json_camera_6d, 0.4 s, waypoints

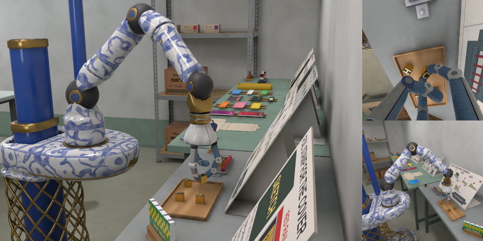R 55 150 1163, 2 97 23, 53 18 -83, 28, tips 0 28 103, 17 10 145, -16 10 146. Base. Camera 467, -2 -97 -23
{"arm": {"position": [0.055, 0.150, 1.163], "rotation": [0.848, -0.135, 0.513, 0.530, 0.182, -0.828], "gripper": 0.028, "thumb": [0.000, 0.028, 0.103], "index": [0.017, 0.010, 0.145], "middle": [-0.016, 0.010, 0.146]}, "base": [0.000, 0.000, 0.000]}

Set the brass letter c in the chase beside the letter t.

{"arm": {"position": [0.071, 0.124, 1.194], "rotation": [0.554, -0.200, 0.808, 0.832, 0.107, -0.544], "gripper": 0.014, "thumb": [0.000, 0.028, 0.103], "index": [0.012, 0.009, 0.144], "middle": [-0.011, 0.009, 0.145]}, "base": [0.000, 0.000, 0.000]}
